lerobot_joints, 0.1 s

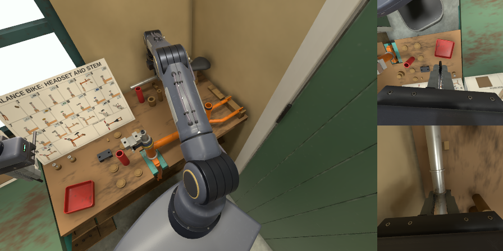R joints 25 62 -19 36 2 66 -106, 610 -541 852, 11 -3 -99, -95 30 -12, 21. L joints -40 20 -11 96 -14 75 4, 401 68 1081, 0 0 -100, 51 86 0, 5. Torso joints 510. Base. Camera 18 -57 1511, 34 -43 -84, -78 -62 0
{"right_j1.pos": 24.7, "right_j2.pos": 61.6, "right_j3.pos": -19.0, "right_j4.pos": 36.3, "right_j5.pos": 1.9, "right_j6.pos": 65.7, "right_j7.pos": -105.8, "right_grip.pos": 19, "left_j1.pos": -40.3, "left_j2.pos": 20.0, "left_j3.pos": -11.2, "left_j4.pos": 95.8, "left_j5.pos": -14.2, "left_j6.pos": 74.8, "left_j7.pos": 3.9, "left_grip.pos": 5, "t1.pos": 510.4, "forward.pos": 0.0, "left.pos": 0.0, "turn_left.pos": 0.0}

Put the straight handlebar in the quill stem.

{"right_j1.pos": 20.3, "right_j2.pos": 55.0, "right_j3.pos": -23.0, "right_j4.pos": 40.5, "right_j5.pos": 3.6, "right_j6.pos": 68.7, "right_j7.pos": -103.7, "right_grip.pos": 9, "left_j1.pos": -40.3, "left_j2.pos": 20.0, "left_j3.pos": -11.2, "left_j4.pos": 95.8, "left_j5.pos": -14.2, "left_j6.pos": 74.7, "left_j7.pos": 3.9, "left_grip.pos": 0, "t1.pos": 510.4, "forward.pos": 0.0, "left.pos": 0.0, "turn_left.pos": 0.0}
